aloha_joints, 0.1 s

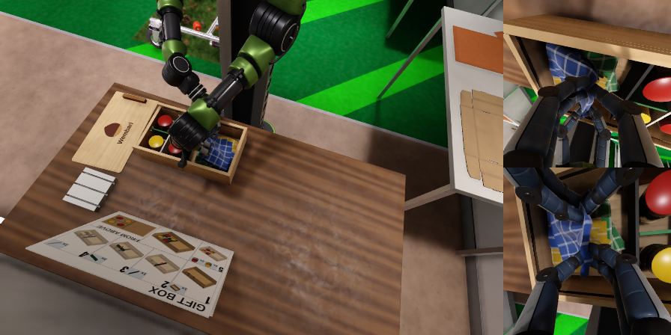R joints -29 -14 88 59 -45 78, 384 34 97, 33 25 -91, 6 -97 -24, 0, tips 0 -7 146, 12 6 147, -12 5 147. L joints -20 16 61 31 -82 116, 453 39 102, -33 21 -92, 6 -97 -24, 0, tips 0 9 145, 12 -4 146, -12 -5 146. Torso joints 842. Base. Camera 775 284 813, -41 -8 -91, -34 94 7
[-0.350, 0.285, 1.072, 0.535, -1.427, 2.031, 0.00, 0.000, 0.009, 0.145, 0.012, -0.004, 0.146, -0.012, -0.005, 0.146, -0.513, -0.241, 1.544, 1.022, -0.785, 1.361, 0.00, 0.000, -0.007, 0.146, 0.012, 0.006, 0.147, -0.012, 0.005, 0.147, 0.842, 0.000, 0.000, 0.000]

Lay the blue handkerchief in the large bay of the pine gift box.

[-0.361, 0.302, 1.018, 0.557, -1.382, 2.008, 0.00, 0.000, -0.014, 0.132, 0.012, 0.013, 0.137, -0.012, 0.011, 0.137, -0.491, -0.238, 1.520, 1.018, -0.793, 1.334, 0.00, 0.000, 0.019, 0.131, 0.012, -0.014, 0.137, -0.012, -0.016, 0.137, 0.842, 0.000, 0.000, 0.000]
